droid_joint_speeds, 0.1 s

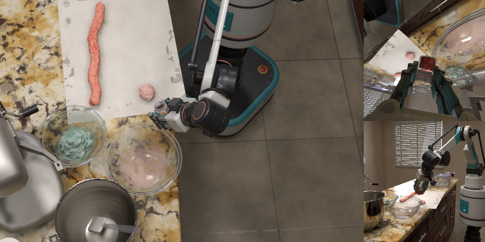R joints -30 45 117 -34 107 -67, 677 210 160, 0 -62 -79, 100 2 -1, 40. Torso joints 151. Camera 1175 651 1537, -34 -25 -91, -66 75 4

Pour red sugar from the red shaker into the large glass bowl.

[0.11, 0.24, -0.47, 0.62, -0.30, 0.14, 0.75, 0.000]
